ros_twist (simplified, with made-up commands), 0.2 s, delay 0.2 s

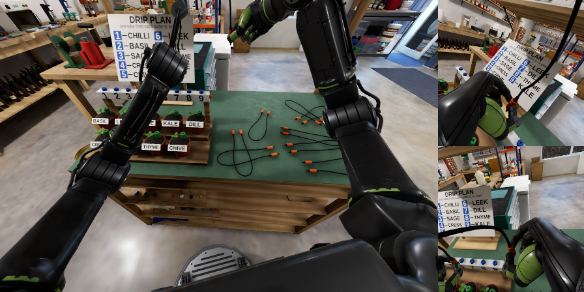R 610 -155 380, 34 64 -69, 90 -42 6, 2, tips 18 34 107, 19 57 108, 6 44 65, -10 42 58, -22 41 53. L 649 -2 324, 75 -48 -46, -61 -77 -19, 2, tips 19 -34 107, 19 -57 108, 7 -45 64, -10 -43 57, -22 -41 52. Base. Camera 101 -18 493, 65 -14 -74, -21 -98 0

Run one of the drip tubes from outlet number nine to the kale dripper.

right_twist: {linear: {x: 0.049, y: -0.153, z: 0.090}, angular: {x: 0.01, y: 0.02, z: -0.14}}
right_gripper: {position: 0.000}
right_thumb: {thumb_x: 0.000, thumb_y: 0.000, thumb_z: 0.000}
right_index: {index_x: 0.000, index_y: 0.000, index_z: 0.000}
right_middle: {middle_x: 0.000, middle_y: 0.000, middle_z: 0.000}
right_ring: {ring_x: 0.000, ring_y: 0.000, ring_z: 0.000}
right_little: {little_x: 0.000, little_y: 0.000, little_z: 0.000}
left_twist: {linear: {x: 0.072, y: -0.100, z: -0.188}, angular: {x: -0.35, y: 0.30, z: 0.04}}
left_gripper: {position: 0.001}
left_thumb: {thumb_x: -0.006, thumb_y: 0.001, thumb_z: -0.003}
left_index: {index_x: 0.000, index_y: 0.000, index_z: 0.000}
left_middle: {middle_x: 0.000, middle_y: 0.000, middle_z: 0.000}
left_ring: {ring_x: 0.000, ring_y: 0.000, ring_z: 0.000}
left_little: {little_x: 0.000, little_y: 0.000, little_z: 0.000}
cmd_vel: {linear: {x: 0.000, y: 0.000}, angular: {z: 0.00}}
